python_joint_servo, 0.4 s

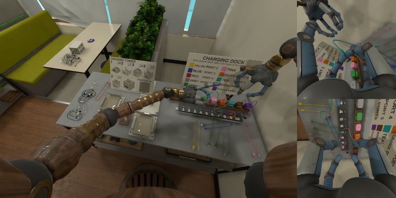R joints 86 82 -84 103 86 -93 74, 579 -591 331, 5 6 -100, 53 -85 -3, 57, tips 0 -38 179, 37 0 179, 0 38 179, -38 0 179. L joints 4 43 -73 72 135 -34 -4, 584 -414 261, -11 -99 0, -99 11 0, 0, tips 0 9 162, 115 0 177, 0 -7 161, -116 0 177. Torso joints 510. Base. Head 0 54. Camera 110 -5 885, 59 0 -81, 0 -100 0
right.servo_j([1.496, 1.430, -1.472, 1.794, 1.499, -1.629, 1.300])
right.gripper.move(0.057)
right.move_thumb(0.000, -0.038, 0.179)
right.move_index(0.037, 0.000, 0.179)
right.move_middle(0.000, 0.038, 0.179)
right.move_ring(-0.038, 0.000, 0.179)
left.servo_j([0.064, 0.752, -1.282, 1.262, 2.352, -0.593, -0.078])
left.gripper.move(0.000)
left.move_thumb(0.000, 0.009, 0.162)
left.move_index(0.115, 0.000, 0.177)
left.move_middle(0.000, -0.007, 0.161)
left.move_ring(-0.116, 0.000, 0.177)
torso.move(0.510)
base.move(0.000, 0.000, 0.000)
head.move(-0.002, 0.942)

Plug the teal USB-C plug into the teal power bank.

right.servo_j([1.486, 1.374, -1.399, 1.833, 1.665, -1.630, 1.368])
right.move_thumb(0.000, -0.039, 0.179)
right.move_index(0.038, 0.000, 0.179)
right.move_middle(0.000, 0.039, 0.179)
right.move_ring(-0.037, 0.000, 0.179)
left.servo_j([0.029, 0.759, -1.243, 1.201, 2.367, -0.622, -0.104])
left.move_thumb(0.000, -0.002, 0.153)
left.move_index(0.116, 0.000, 0.177)
left.move_middle(0.000, 0.009, 0.148)
left.move_ring(-0.117, 0.000, 0.177)
head.move(-0.001, 0.943)
